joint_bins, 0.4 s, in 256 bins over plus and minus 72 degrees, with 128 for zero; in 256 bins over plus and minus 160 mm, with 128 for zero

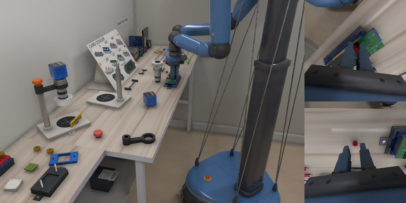R joints -34 27 57 0 -84 -17, 502 67 52, 0 -1 -100, -77 63 0, 24. L joints 1 -15 110 0 -95 -15, 343 223 62, 0 0 -100, 23 97 0, 13. Torso joints 839. Base. Camera -806 1163 646, 74 -50 -45, -57 -82 -2

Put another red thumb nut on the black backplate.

128 128 128 128 128 128 66 128 128 128 128 128 49 0 128 128 128 128
